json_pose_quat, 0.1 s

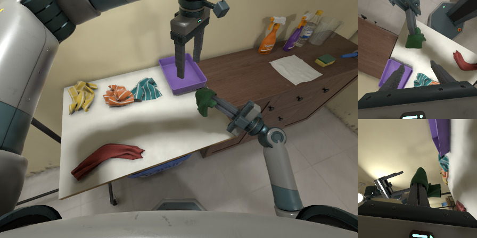R 522 -119 1000, 55 81 21, -30 43 -85, 4. L 578 -35 1097, 0 -1 -100, -83 56 0, 90. Base. Head 0 56. Camera 126 -1 1446, 56 0 -83, 0 -100 0
{"right": {"position": [0.522, -0.119, 1.000], "rotation": [0.778, -0.534, 0.329, -0.034], "gripper": 0.004}, "left": {"position": [0.578, -0.035, 1.097], "rotation": [0.002, 0.467, -0.884, 0.003], "gripper": 0.090}, "base": [0.000, 0.000, 0.000], "head": [0.000, 0.977]}

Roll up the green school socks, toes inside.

{"right": {"position": [0.524, -0.118, 1.001], "rotation": [0.775, -0.559, 0.273, -0.110], "gripper": 0.000}, "head": [0.001, 0.977]}
